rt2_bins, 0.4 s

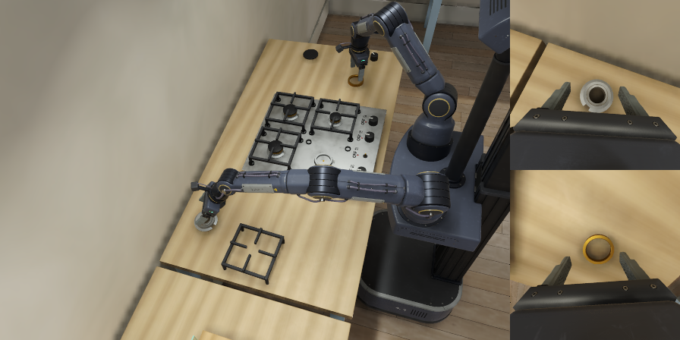R 400 -517 888, 0 0 -100, 50 -87 0, 88. L 798 361 919, 58 16 -80, 26 -97 0, 87. Base. Camera 220 990 2180, 28 -54 -80, -94 -32 -12

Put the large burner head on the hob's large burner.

0 128 128 128 128 128 128 51 131 122 90 128 128 126 53 128 128 128
